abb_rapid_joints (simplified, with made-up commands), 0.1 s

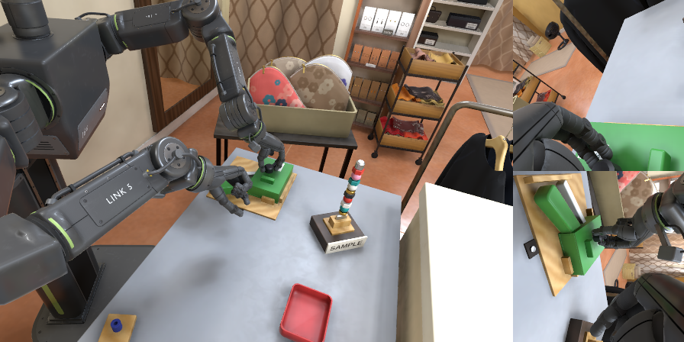R joints 92 78 -98 138 45 -46 -1, 472 -224 128, 60 -27 -76, 41 91 0, 12, tips 13 22 104, 13 56 105, 5 37 63, -8 34 55, -18 32 50. L joints 108 4 -124 90 72 -71 116, 555 -9 60, -1 0 -100, -92 -40 1, 24, tips 12 -20 105, 20 -56 105, 5 -58 105, -9 -35 47, -18 -35 42. Torso joints 657. Base. Camera 439 -676 585, 9 77 -63, 100 -6 8
T_ROB_R: MoveAbsJ [92.2,77.6,-98.5,137.7,45.2,-46.1,-1.5], v10, fine, tool0;
T_ROB_R: g_MoveTo 11.8;
T_ROB_R: Set_thumb [12.6,22.0,104.3];
T_ROB_R: Set_index [12.9,56.2,105.4];
T_ROB_R: Set_middle [5.3,36.7,62.8];
T_ROB_R: Set_ring [-8.2,33.7,55.2];
T_ROB_R: Set_little [-17.6,32.4,49.6];
T_ROB_L: MoveAbsJ [108.1,3.8,-123.6,90.2,72.3,-70.7,115.5], v10, fine, tool0;
T_ROB_L: g_MoveTo 24.2;
T_ROB_L: Set_thumb [12.0,-20.2,104.7];
T_ROB_L: Set_index [20.5,-56.3,105.3];
T_ROB_L: Set_middle [5.1,-57.6,105.3];
T_ROB_L: Set_ring [-8.6,-35.2,46.9];
T_ROB_L: Set_little [-18.4,-35.1,42.5];
Set_torso [657.5];
Set_base [0.0,0.0,0.0];

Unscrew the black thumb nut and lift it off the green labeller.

T_ROB_R: MoveAbsJ [92.2,77.6,-98.5,137.7,45.3,-46.1,-1.5], v10, fine, tool0;
T_ROB_R: g_MoveTo 12.2;
T_ROB_R: Set_thumb [12.5,22.4,104.4];
T_ROB_R: Set_index [12.7,56.8,105.2];
T_ROB_R: Set_middle [5.5,36.7,62.3];
T_ROB_R: Set_ring [-8.7,33.9,55.6];
T_ROB_R: Set_little [-17.3,32.5,49.6];
T_ROB_L: MoveAbsJ [105.6,15.9,-120.1,98.0,60.9,-53.8,88.0], v500, fine, tool0;
T_ROB_L: g_MoveTo 29.6;
T_ROB_L: Set_thumb [11.5,-17.2,104.7];
T_ROB_L: Set_index [20.4,-59.1,105.2];
T_ROB_L: Set_middle [5.1,-60.4,105.3];
T_ROB_L: Set_ring [-8.7,-35.1,46.8];
T_ROB_L: Set_little [-18.1,-35.1,42.4];
Set_base [-0.1,0.0,0.0];
